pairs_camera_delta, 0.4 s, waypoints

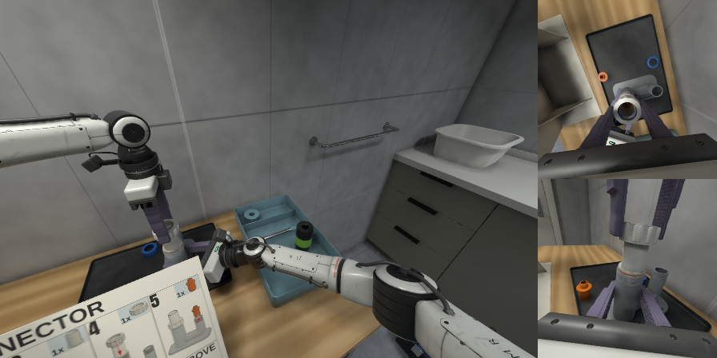R -271 230 561, -94 18 30, 17 -52 84, 51. L -264 127 497, 0 85 53, -32 -50 81, 60. Base. Camera 567, 0 -85 -53

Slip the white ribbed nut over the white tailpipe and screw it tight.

R: position x=+0 y=+0 z=+0 rotation rx=+0.3 ry=+0.0 rz=+0.1 grip=-21 | L: position x=+0 y=+24 z=+15 rotation rx=+0.1 ry=+0.0 rz=+0.0 grip=-6 | base forward=+0 left=+0 turn_left=-0.1
